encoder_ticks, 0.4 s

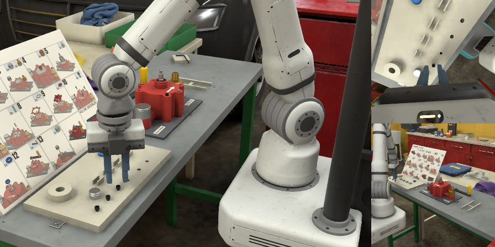R joints -46 13 122 -2 44 101, 356 297 35, 3 -1 -100, -81 -58 -2, 22. Torso joints 441. Camera -94 989 558, 35 -83 -44, -92 -40 1
1527,2197,3435,2026,2551,3203,22,441

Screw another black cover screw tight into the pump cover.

1531,2202,3440,2037,2540,3193,22,441
